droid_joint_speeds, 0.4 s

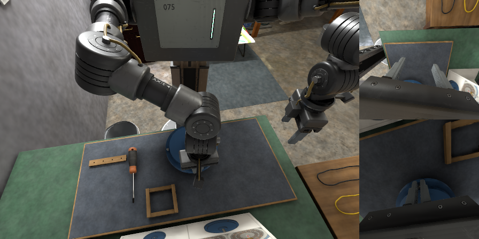R joints 98 -9 -115 77 -65 13 -14, 517 36 75, 0 0 -100, 20 -98 0, 8. L joints 120 47 -117 128 -74 13 75, 425 315 196, 0 0 -100, 100 -5 0, 69. Torso joints 773. Base. Camera 736 9 672, -58 -6 -81, -5 100 -4

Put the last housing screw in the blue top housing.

[-0.02, -0.01, -0.01, -0.01, 0.01, -0.01, -0.01, 1.00, 0.00, 0.00, 0.00, 0.00, 0.00, 0.00, 0.00, 0.37, 0.000, 0.000, 0.000, 0.000]
